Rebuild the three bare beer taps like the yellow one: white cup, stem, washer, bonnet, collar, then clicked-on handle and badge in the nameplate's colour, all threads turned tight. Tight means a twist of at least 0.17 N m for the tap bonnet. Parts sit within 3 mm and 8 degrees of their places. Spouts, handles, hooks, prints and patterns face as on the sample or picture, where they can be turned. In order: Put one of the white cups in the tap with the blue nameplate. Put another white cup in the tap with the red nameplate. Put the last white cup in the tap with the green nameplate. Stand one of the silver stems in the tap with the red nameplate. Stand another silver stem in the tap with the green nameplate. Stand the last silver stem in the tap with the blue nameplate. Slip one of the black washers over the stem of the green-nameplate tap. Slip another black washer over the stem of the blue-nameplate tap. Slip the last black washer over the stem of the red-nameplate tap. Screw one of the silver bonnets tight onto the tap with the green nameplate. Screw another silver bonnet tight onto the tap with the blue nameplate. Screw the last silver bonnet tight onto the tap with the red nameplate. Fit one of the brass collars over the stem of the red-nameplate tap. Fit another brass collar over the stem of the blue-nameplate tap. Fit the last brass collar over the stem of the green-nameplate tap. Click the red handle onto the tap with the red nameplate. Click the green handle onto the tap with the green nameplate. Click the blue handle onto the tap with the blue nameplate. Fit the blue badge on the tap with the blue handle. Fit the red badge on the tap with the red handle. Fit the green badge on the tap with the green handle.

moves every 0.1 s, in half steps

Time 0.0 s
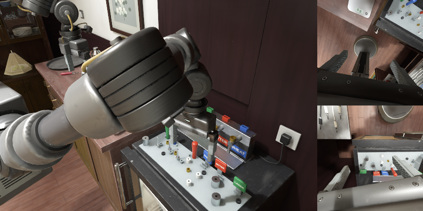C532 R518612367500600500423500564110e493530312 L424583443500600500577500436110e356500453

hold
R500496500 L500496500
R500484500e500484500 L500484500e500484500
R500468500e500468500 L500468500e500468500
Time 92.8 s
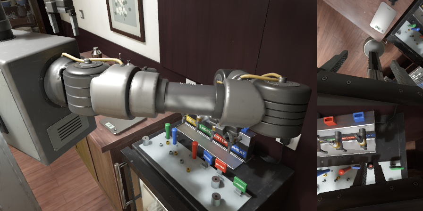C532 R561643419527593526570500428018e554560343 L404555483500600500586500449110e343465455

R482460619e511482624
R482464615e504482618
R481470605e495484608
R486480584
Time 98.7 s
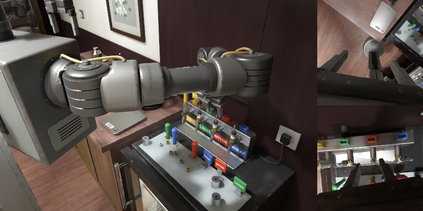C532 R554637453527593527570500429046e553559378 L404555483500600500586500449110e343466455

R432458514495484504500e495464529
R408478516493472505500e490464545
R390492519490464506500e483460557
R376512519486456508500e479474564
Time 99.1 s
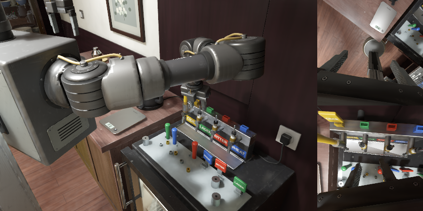C532 R534634456517595526584499445046e551552386 L404555483500600500586500449110e343466455

R372522521485448510500e473494575
R377542517483444509500e468516579
R382556517482442508500e464528583
R391570513481442505500e455538585 Le498506496
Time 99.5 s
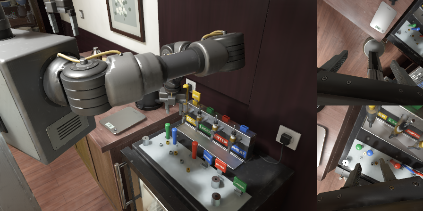C532 R509643460503598518599500483046e545553402 L404555483500600500586500449110e343465455

R398576513482444503500
R398582513481446501500
R400578514484448500500
R405580512486456496500
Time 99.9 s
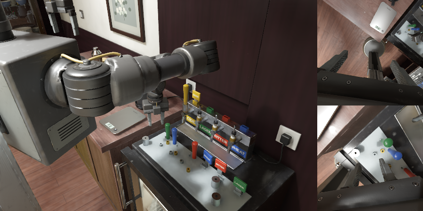C532 R488660463499600505598500522046e532563421 L404555483500600500586500449110e343466455

R412578512490464497500
R435568509494476499500
R462552506497486498500
R486530501
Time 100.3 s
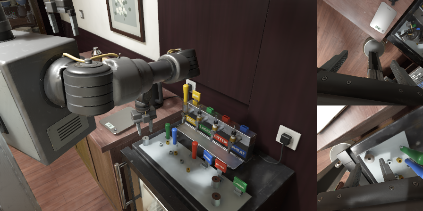C532 R476673464501600500593500537046e519574432 L404555483500600500586500449110e343466455

hold
hold
R500498500
R499502502
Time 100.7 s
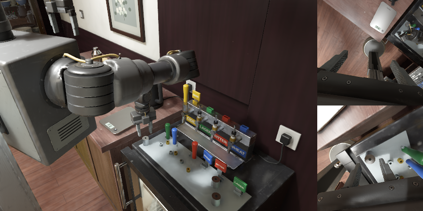C532 R476673464500600500593500537046e518575432 L404555483500600500586500449110e343466455

R499518502
R500536500
R500540500
R500534500
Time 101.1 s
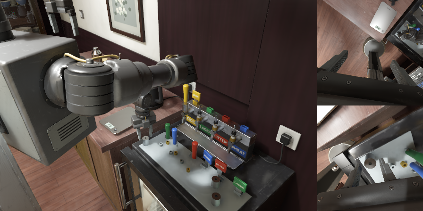C532 R476680465500600500593500536046e516579432 L404555483500600500586500449110e343466455

R501524498
R498516499
R499508502
hold
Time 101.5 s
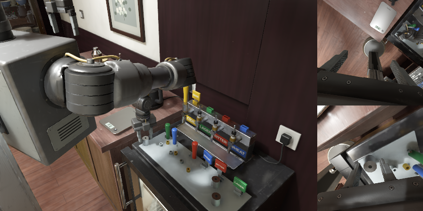C532 R476683465500600500593500537046e515581432 L404555483500600500586500449110e343466455

hold
hold
R501500498500500500481
hold
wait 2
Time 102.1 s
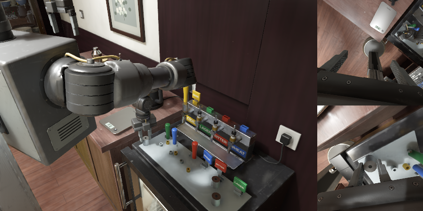C532 R476683464500600500593500537032e516581432 L404555483500600500586500449110e343466455

hold
hold
R502488501
R507468500
R524440502e526450494
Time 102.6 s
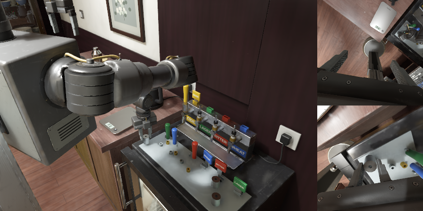C532 R477679465500600500593500537032e517580431 L404555483500600500586500449110e343466455

R545414505499498502500e540428486
R563400506
R572396507500498500500
R577398507500498500500
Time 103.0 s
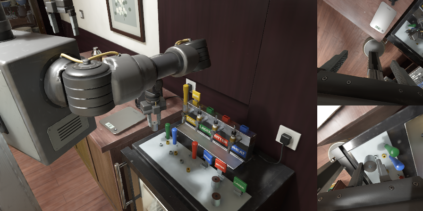C532 R490659466500600500592500538032e526564427 L404555483500600500586500449110e343465455

R578396508500496500500
R576398509e528410468
R574404508498498499500e520406470
R576416509498498499500e514424471
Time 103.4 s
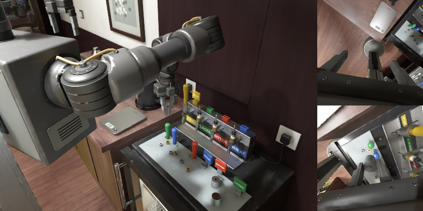C532 R506638468500600500592500540032e533546420 L404555483500600500586500449110e343465455

R580432509500496500500
R592450509
R598470510
R602486511501498498500
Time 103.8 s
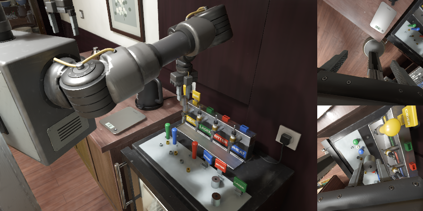C532 R526629470499600500591501541032e536538414 L404555483500600500586500449110e342466455

R606496513
R589506510
R560516507
R530516504
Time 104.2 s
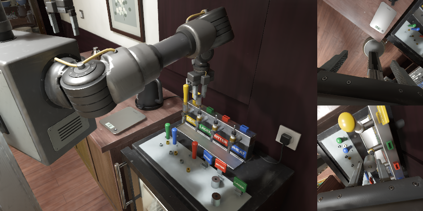C532 R542631472500600500591500542032e536540413 L404555483500600500586500449110e342466455

R511508502
hold
hold
R498518499
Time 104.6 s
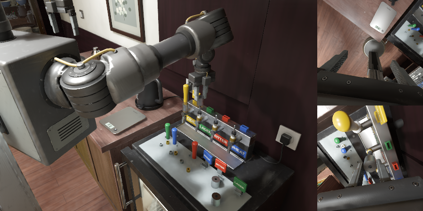C532 R543632472500600500591500542032e536541414 L404555483500600500586500449110e342466455

R500536500
R500540500
R500532500
R500524500500498500500
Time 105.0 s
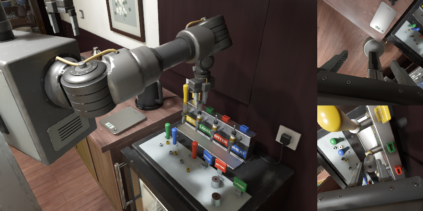C532 R543640472500600500591500542032e536545415 L404555483500600500586500449110e342466455

R498516499
R498506499500500500500
hold
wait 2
R500500500
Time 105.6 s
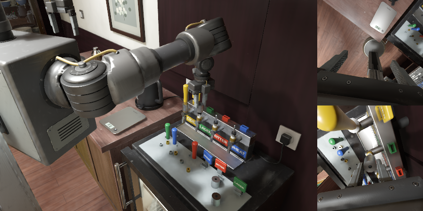C532 R543641472500600500590500543032e536547415 L404555483500600500586500449110e343466455

R500504500
R497508501
R498510499
R500510500
